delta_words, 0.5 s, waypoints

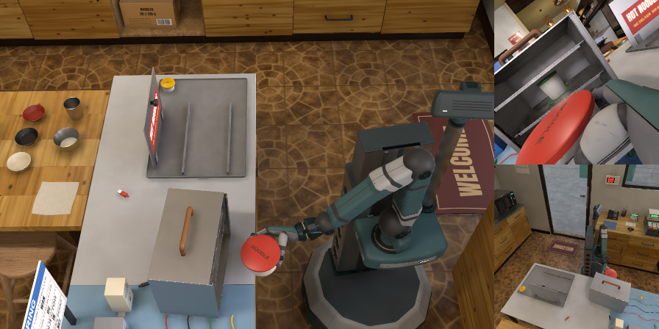R -8 1678 892, -59 18 -78, -80 1 61, 96, tips 14 -19 119, 20 106 123, 3 102 126. Base. Camera 1775, -3 80 60, 100 3 0

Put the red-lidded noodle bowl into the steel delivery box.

R left 85 down 40 away 8 tipnear 3 cw 3 tipleft 3 close 2t501513503i500481505m502481500 B500500500
